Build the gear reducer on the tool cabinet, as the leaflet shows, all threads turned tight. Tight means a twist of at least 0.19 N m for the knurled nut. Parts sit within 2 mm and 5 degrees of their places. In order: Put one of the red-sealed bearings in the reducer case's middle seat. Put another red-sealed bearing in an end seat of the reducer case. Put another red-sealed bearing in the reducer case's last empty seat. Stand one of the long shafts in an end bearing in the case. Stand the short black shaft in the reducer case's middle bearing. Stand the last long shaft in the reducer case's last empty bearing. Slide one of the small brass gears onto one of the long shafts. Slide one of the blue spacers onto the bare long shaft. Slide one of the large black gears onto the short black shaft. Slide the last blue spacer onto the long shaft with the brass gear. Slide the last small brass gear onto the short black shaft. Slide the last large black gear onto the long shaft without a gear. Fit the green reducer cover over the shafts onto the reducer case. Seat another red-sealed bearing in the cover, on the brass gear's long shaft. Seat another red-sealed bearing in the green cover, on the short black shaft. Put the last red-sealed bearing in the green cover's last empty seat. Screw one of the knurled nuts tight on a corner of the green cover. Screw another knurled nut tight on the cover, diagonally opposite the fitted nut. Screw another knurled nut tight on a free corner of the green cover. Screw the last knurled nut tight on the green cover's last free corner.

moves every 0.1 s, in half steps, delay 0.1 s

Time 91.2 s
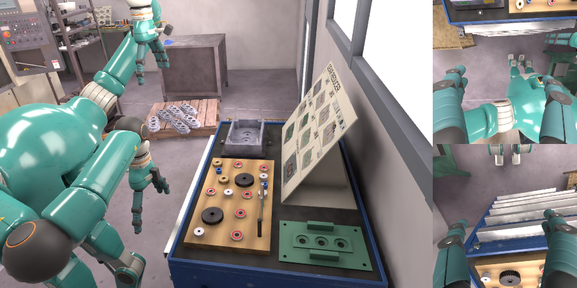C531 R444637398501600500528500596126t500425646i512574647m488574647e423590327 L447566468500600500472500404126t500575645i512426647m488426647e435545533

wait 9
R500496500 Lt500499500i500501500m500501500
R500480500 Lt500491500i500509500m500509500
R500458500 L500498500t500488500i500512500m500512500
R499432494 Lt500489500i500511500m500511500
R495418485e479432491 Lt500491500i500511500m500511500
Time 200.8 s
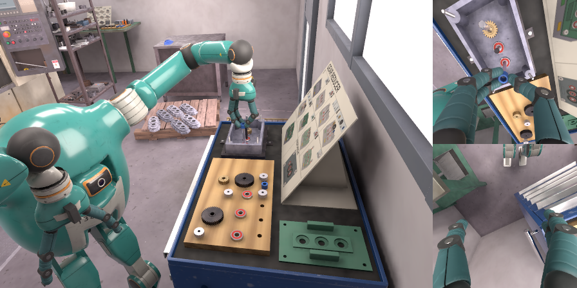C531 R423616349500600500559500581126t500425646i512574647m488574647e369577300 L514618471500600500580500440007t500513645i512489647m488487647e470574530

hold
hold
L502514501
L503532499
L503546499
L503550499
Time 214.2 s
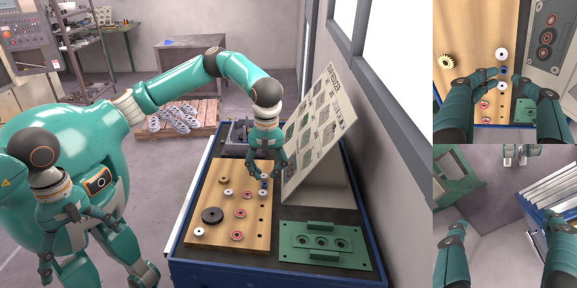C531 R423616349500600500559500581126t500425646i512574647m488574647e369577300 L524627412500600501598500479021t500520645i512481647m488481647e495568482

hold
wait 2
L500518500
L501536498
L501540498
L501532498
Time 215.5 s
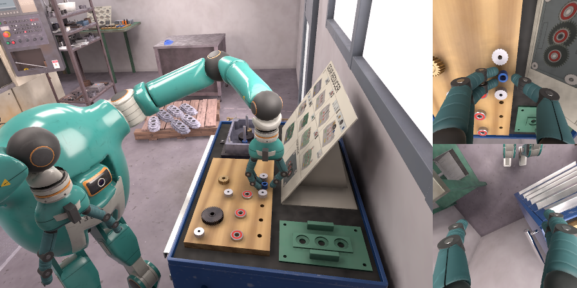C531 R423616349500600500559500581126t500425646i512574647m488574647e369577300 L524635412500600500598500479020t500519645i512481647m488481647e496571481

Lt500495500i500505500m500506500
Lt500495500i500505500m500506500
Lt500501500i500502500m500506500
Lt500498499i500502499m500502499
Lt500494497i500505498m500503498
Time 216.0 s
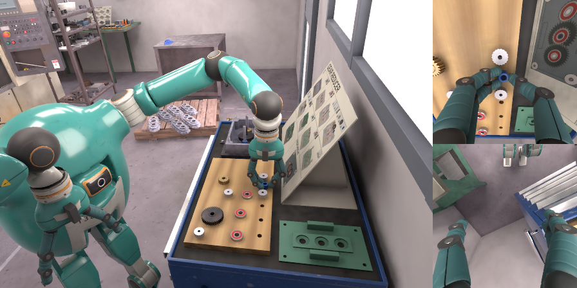C531 R423616349500600500559500581126t500425646i512574647m488574647e369577300 L524635412500600500598500479009t500514646i512487647m488489648e496571481

Lt500491496m500503497
Lt500493497i500504498m500503498
Li500505498m500504498
hold
Lt500494498i500506498
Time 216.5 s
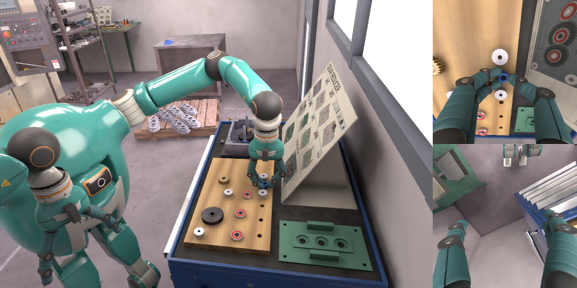C531 R423616349500600500559500581126t500425646i512574647m488574647e369577300 L524635412500600500598500479008t500513645i512487647m488489646e496571481

hold
Lm500505499
L499496502t500493498
L500480504
L500462512i500507498m500505498
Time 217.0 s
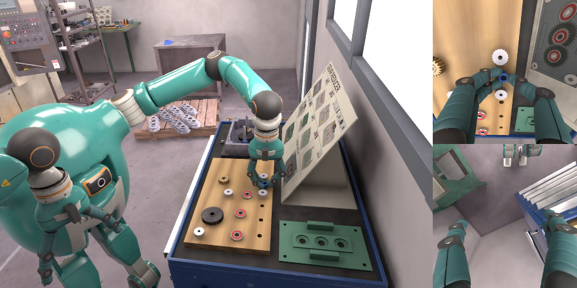C531 R423616349500600500559500581126t500425646i512574647m488574647e369577300 L524634412500600501598500479008t500513645i512487647m488489647e496570482

L498452537
L494450565t500493497
L492458586i500507497e473484575
L493468596t500492497m500505498
L494478598
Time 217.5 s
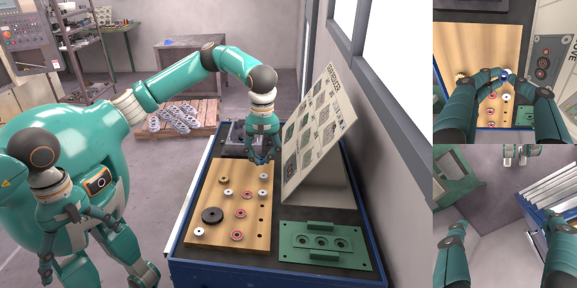C531 R423616349500600500559500581126t500425646i512574647m488574647e369577300 L523622427500600500598500479007t500513645i512487647m488489647e492567493

L492480597
L493484600500502500500m500506498
L493484600
L493482600
L494482598
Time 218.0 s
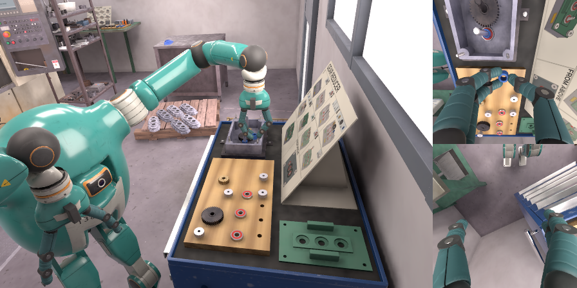C531 R423616349500600500559500581126t500425646i512574647m488574647e369577300 L521617455500600499598500479007t500513645i512487647m488489647e481569516

L492484597
L492484597
L493484596
L495486589
L496488569
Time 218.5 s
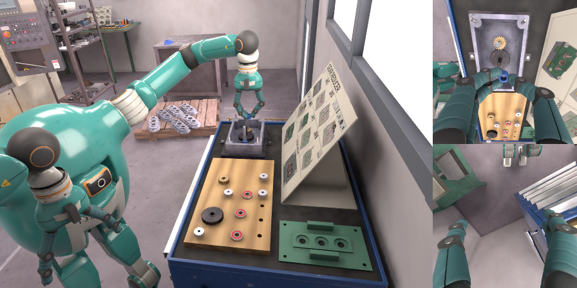C531 R423616349500600500559500581126t500425646i512574647m488574647e369577300 L519612481500600499598500479007t500513645i512487647m488489647e469574531

L498492544
L499496521503502499500
hold
hold
hold
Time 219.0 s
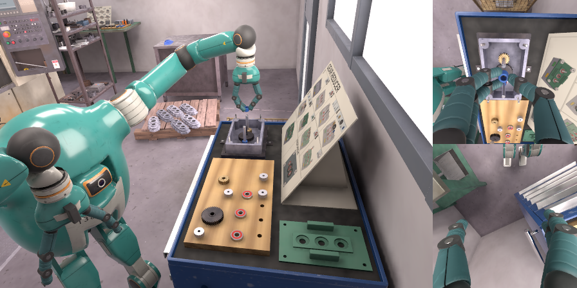C531 R423616349500600500559500581126t500425646i512574647m488574647e369577300 L518611489500600500597500478007t500513645i512487647m488489647e464576535

hold
L500500500
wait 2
L500510507
L501520513
L501524513
L500522507
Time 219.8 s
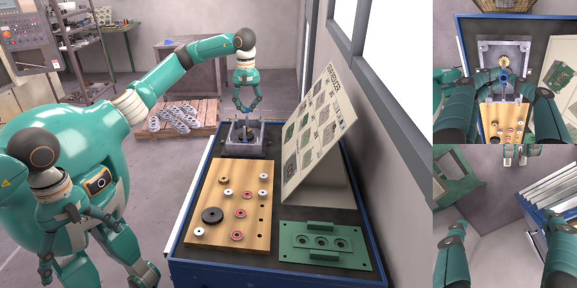C531 R423616349500600500559500581126t500425646i512574647m488574647e369577300 L519614491500600501597500478007t500513645i512487647m488489647e463577536

L500518500
L500514500e501508503
L500508500
hold
L500502500
